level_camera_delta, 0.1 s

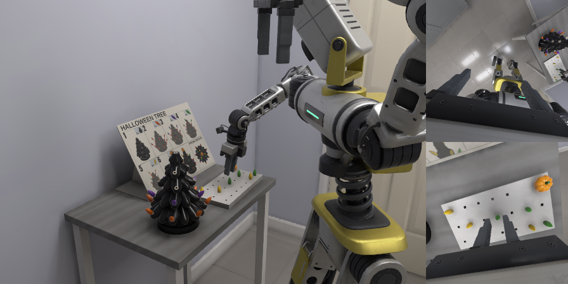R 61 591 1342, -15 98 10, 56 0 83, 26. L 104 78 691, 0 100 0, -14 0 99, 110. Base. Camera 669, 0 34 94, 100 0 0

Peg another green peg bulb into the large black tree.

R500517500
